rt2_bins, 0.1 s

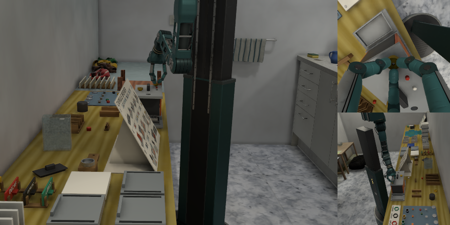R -84 -311 189, 0 0 -100, 30 95 0, 13, tips 0 -15 152, 13 7 152, -13 8 153. Base. Camera 1470 1143 620, -72 -63 -27, -66 75 3

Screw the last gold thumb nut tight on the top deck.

0 128 128 131 128 127 163 193 128 123 127 132 130 128 124 130 128 128 128 128
